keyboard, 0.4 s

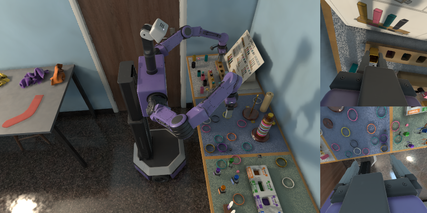R 285 949 751, 0 100 0, 4 0 -100, 94. L 417 1201 1502, 0 100 1, 2 1 -100, 25. Base. Camera 1263, -7 77 64, 100 9 0

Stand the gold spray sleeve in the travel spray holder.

L> f4 x4
